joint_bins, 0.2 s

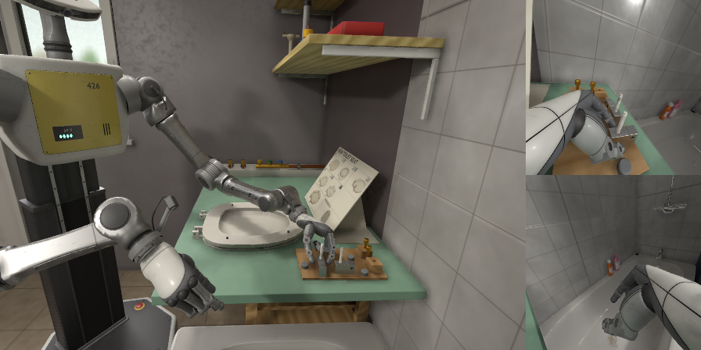R joints 27 23 -44 103 -1 -66 103, 683 -61 898, 32 56 -77, 87 -50 0, 19, tips 15 26 134, 17 75 135, 7 47 80, -11 44 72. L joints 23 25 -15 76 32 -34 59, 774 293 815, 36 -65 -67, -87 -49 0, 17, tips 15 -27 135, 17 -74 136, 7 -47 80, -11 -44 72. Torso joints 779. Base. Camera 989 -371 1281, -51 80 -30, 84 54 2

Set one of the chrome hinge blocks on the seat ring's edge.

128 128 128 128 128 128 128 46 128 128 128 128 128 128 128 128 128 128 128 128 129 127 128 127 128 129 128 9 129 123 128 129 134 128 128 128 128 128 128 128 128 128 128 128
